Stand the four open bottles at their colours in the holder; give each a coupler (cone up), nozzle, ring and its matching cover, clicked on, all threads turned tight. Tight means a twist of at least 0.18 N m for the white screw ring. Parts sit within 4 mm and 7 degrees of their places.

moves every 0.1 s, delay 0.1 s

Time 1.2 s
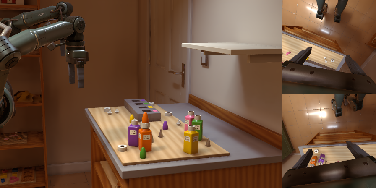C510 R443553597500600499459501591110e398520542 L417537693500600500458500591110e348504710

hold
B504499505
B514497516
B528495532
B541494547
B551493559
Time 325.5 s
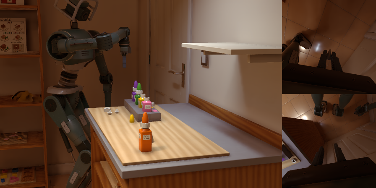C510 R478565846500600500495500600033e453523776 L442728953500600500589500545015e439598954

B497461499
B496460500
B496460500
B496460500
B497459499
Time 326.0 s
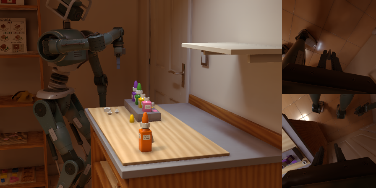C510 R469565826500600500496500600033e445523757 L434728933500600500589500545015e431598934

B497459499
B496459500
B496459500
B496459500
B497459499
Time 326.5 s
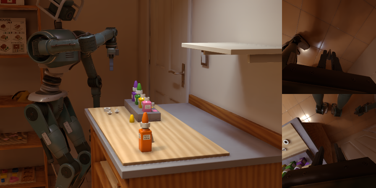C510 R460565806500600500496500600033e436523736 L425728913500600500589500545015e422598914

B497460499
B496460499
B496460500
B496460500
B497462500
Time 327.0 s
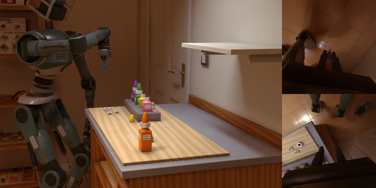C510 R451565786500600500496500600033e426523716 L416728893500600500589500545015e413598894

B497464499
B497464499
B497465500
B497466500
B497467500
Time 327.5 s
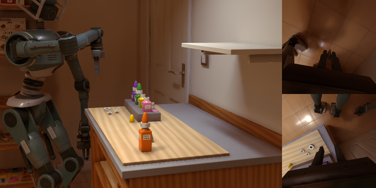C510 R444565769500600500496500600033e418523698 L409728876500600500590500544015e406598876

B497469499
B497471500
B498472500
B498474500
B498475499
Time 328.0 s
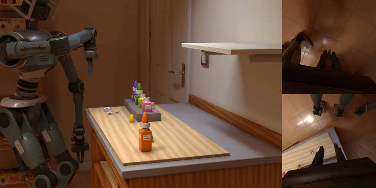C510 R436565752500600500496500600033e412523683 L402728860500600500590500544015e399598861

B498477499
B498479500
B498481500
B498483500
B499485500
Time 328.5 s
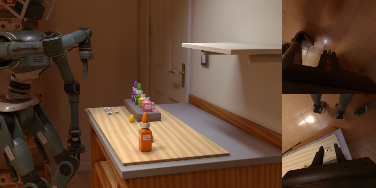C510 R432565741500600500496500600033e406523672 L397728849500600500590500544015e394598850

B499487500
B499489500
B499491500
R500500500 B500494500
B500496500
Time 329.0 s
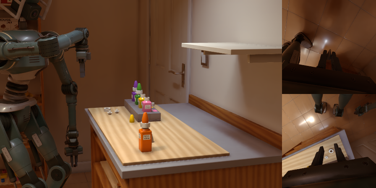C510 R429565736500600500496500600033e404523666 L394728843500600500590500544015e391598844

hold
hold
hold
hold
hold
hold
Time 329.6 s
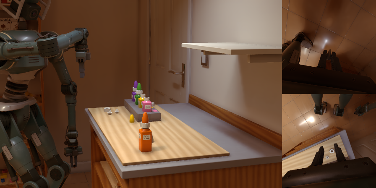C510 R429565734500600500496500600033e403523665 L394728842500600500590500544015e391598843

B501499501
B503495504
B505491508
B508486512
B510482516
B513478519
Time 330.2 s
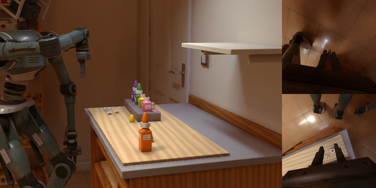C510 R430565732500600500494500600033e406523663 L393728838500600500588500547015e390598840

B515474522
B517471525
B518469528
B520467530
B521465531
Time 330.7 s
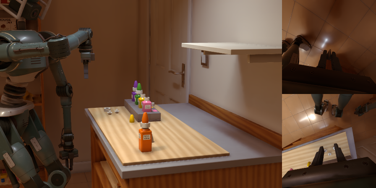C510 R436565723500600500485500599033e418523653 L389728826500600500584500555015e386598828

B522463533
B523462533
B523462534
B522463533
B522463533
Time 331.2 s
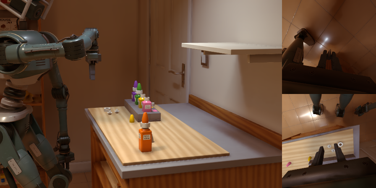C510 R445565712500600500473500596033e435523640 L386728808500600500576500564015e383598810

B521464531
B521466530
B519469528
B517471526
B515473523
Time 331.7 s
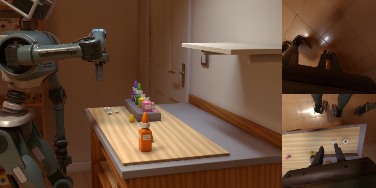C510 R455565704500600500462500593033e454523631 L385728792500600500569500573015e382598794

B514477520
B511481517
B509485514
B506489510
B504494505
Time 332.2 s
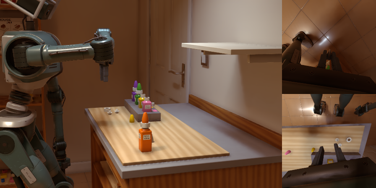C510 R461565699500600500456500590033e465523626 L385728783500600500564500577015e382598783

hold
hold
hold
hold
hold
hold
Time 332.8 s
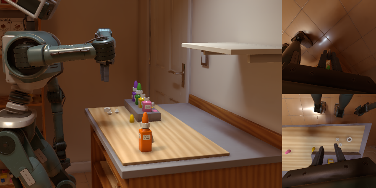C510 R461565699500600500456500590033e467523625 L385728782500600500563500577015e383598782

R500500487500503500500 L505488504500497500500
R501500472500507500500 L512474509500494500500
R502500458500511500500 L519461515500492500500
R502500451500513500500 L523454516499491499500
R501500447500514500500 L524451518499489500500
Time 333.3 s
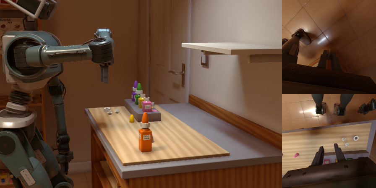C510 R462565686500600500466500594033e466524615 L391716786500600500556500583015e381589794

R501500445499515500500 L524450517500489500500
R502501445499515501500 L523450517500489500500
R502501447499514501500 L523451517499489500500
R502500447499514500500e468502452 L523451517499489500500
R502500446499514500500e463501453 L523450517500489500500
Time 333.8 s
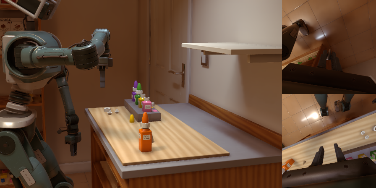C510 R462565657500600500492500600033e454526587 L404689795500600500538500592015e382567812

R501500445500514500500e458502456 L522450516500489500500
R501500446500514500500e456504461 L522450515500489500500
R502500446499515500500e455502466 L521449513499489500500
R502500446499515500500 L520448511499489500500
R502500446499514500500 L519447509500488500500
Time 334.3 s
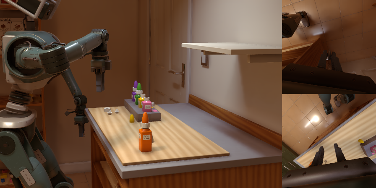C510 R462565628500600500519500598033e432527564 L415662803500600500519500598015e380546820

R502500448499513500500 L518446507500488500500
R501500458499511500500 L517445505500489500500
R501500471499508500500 L516445503500489500500
R501500486 L514447500500489500500
R501500495500501500500 L514445498499489500500
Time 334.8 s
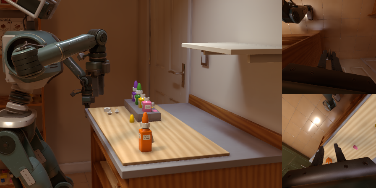C510 R462565607500600500538500593033e412529555 L424633805500600501498499600015e373528821

L512445496499489500500
L511445495500488500500
L511445495500489500500
L512445494499489500500
L513445490499488500500e493499498
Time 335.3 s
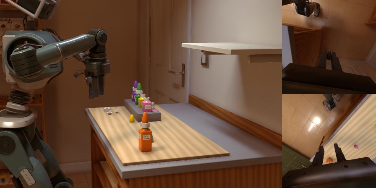C510 R463565606500600500538500592033e411529555 L430607803500600501480500598015e365517819

L514448484500487500500
L516454476500487500500
L518460467499488500500
L519471457499491500500
L520482451500494500500
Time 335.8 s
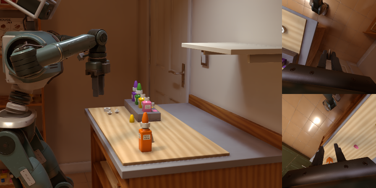C510 R462565606500600500538500592033e411529555 L438579791500600500457500590015e368521820

L519493448500495500500
L519500445499496500500e566546491
L517505445499497500500e564534484
L517507444499497500500e561521480
L517508445499497500500e556507479
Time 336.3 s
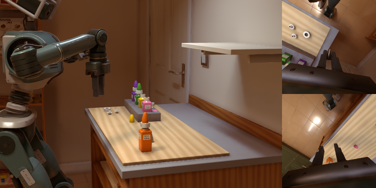C510 R463565606500600500538500592033e411529555 L448577762500600500450500587015e399544818

L517508445500497500500e555497476
L516507446500497500500e552491472
L516507445499497500500e549486469
L516507445499497500500e546488465
L516507446499497499500e542498459
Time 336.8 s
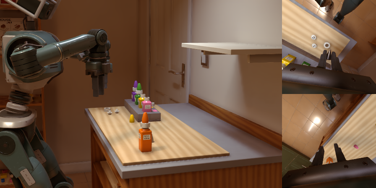C510 R462565606500600500538500592033e411529555 L456581733499600501446499584015e428542803

L516507445499497499500e539496455
L516509445499497500500e534493456
L517512447499497500500e529497454
L517517450499497500500
L516522458
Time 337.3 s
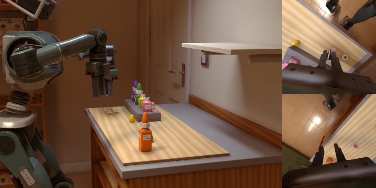C510 R463565606500600500538500592033e411529555 L465586705500600501441499581015e448539779

L515526466499499500500
L514530474
L513533479
L511531484
L509525489
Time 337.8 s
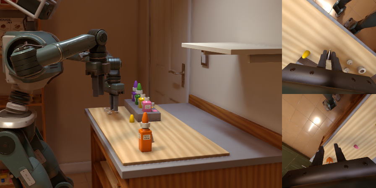C510 R463565606500600500538500592033e411529555 L472601689499600501440499580015e453546762

L505514495
L501505499
hold
hold
hold
L500500500
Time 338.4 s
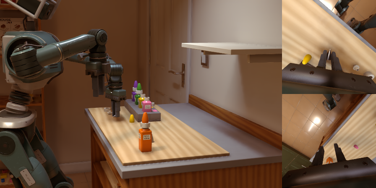C510 R463565606500600500538500592033e411529555 L474607687500600500440500580015e453549759

L500502500
L500504500
L500505500
L501505500
L501506500
L500505500
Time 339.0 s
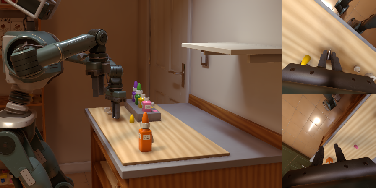C510 R463565606500600500538500592033e411529555 L474609687500600500440500580015e453550759

L500505500
L500505500
hold
hold
hold
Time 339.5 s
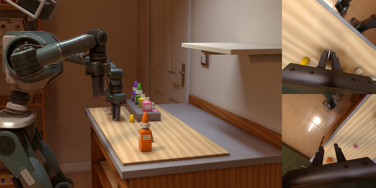C510 R463565606500600500538500592033e411529555 L474611687500600500440500580015e453551759

L500501500
L500502500
L500500500
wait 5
L500500500500500500517
hold
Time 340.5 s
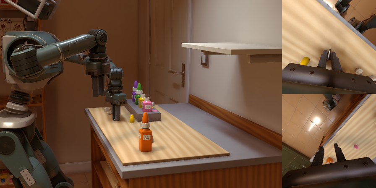C510 R463565606500600500538500592033e411529555 L474611687500600500440500580015e453551759

hold
hold
hold
hold
L500498500502499497500
L500497500504499494500
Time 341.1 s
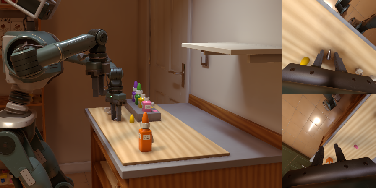C510 R463565606500600500538500592033e411529555 L474611687500600500440500580032e453551759

L500497500507500491500
L501498500509500488500
L501498500510499486500
L500498500510499486500
L500498500510499487500
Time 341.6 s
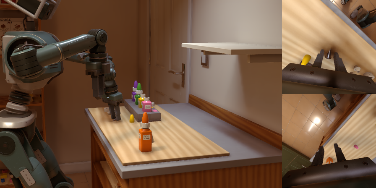C510 R463565606500600500538500592033e411529555 L474610687518598513439501579032e454548754

L500499500510499488500
L500499500508500491500
L500499500505500494500
hold
hold
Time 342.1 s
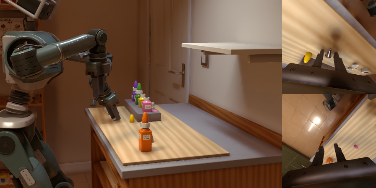C510 R463565606500600500538500592033e411529555 L474609687536589527439500579032e456546746

L500500500500500500500
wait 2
L500501500
L500502499
L500503499
L500503499
L500502500
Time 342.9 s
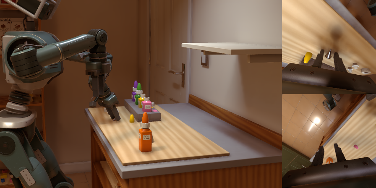C510 R463565606500600500538500592033e411529555 L474610687536589528439500579032e456546745

L500501500
L500500500
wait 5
L500500500500500500480
hold
hold
hold
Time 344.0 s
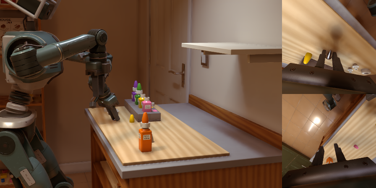C510 R463565606500600500538500592033e411529555 L474610687536589528439500579017e456546745

hold
hold
L499492499498498503496
L499484498495495506500
L498485497491491510500
L498491495488488512500
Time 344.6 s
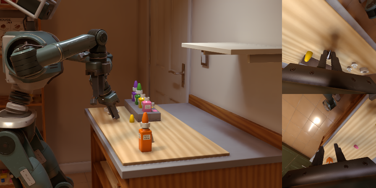C510 R463565606500600500538500592033e411529555 L474607687531591526436500577015e456545746

L498497494486486513500
L498499492485486513500
L498500492484486513500
L499500492483486512500
L499500492483486511500
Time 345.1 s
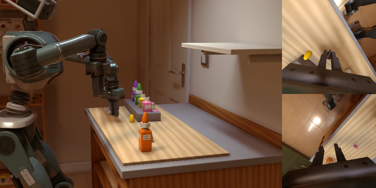C510 R463565606500600500538500592033e411529555 L473604683505600506419501559015e454550753

L500499492483486509500
L500499491482486508500
L501499491481486508500
L501499491481486507500
L502499491481487506500
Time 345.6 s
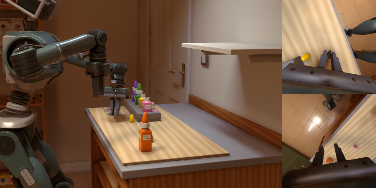C510 R463565606500600500538500592033e411529555 L473604678490596472406500535015e450558762

L502499491480487504500
L503499492480486503500
L503498492480486503500
L504498492480486502500
L504498492480486501500
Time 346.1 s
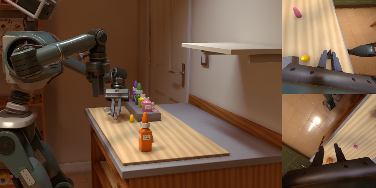C510 R463565606500600500538500592033e411529555 L474603674493581442401501513015e440569772

L505498493480486499500
L505500494480486498500
L505503494482487498500
L504506495485489498500
L503507497489492498500
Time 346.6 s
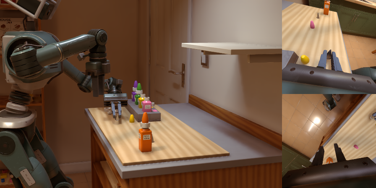C510 R463565606500600500538500592033e411529555 L476603670513552416401500485015e427582778

L501505499494496498500
hold
L500501500
hold
hold
hold
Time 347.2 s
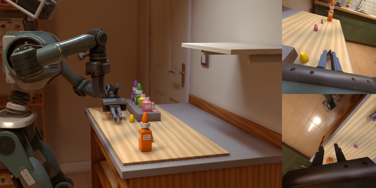C510 R463565606500600500538500592033e411529555 L477605669521542412403501477015e422586778

L500501499
L500502499
L500504500
L500505500
L500505500
L500504500
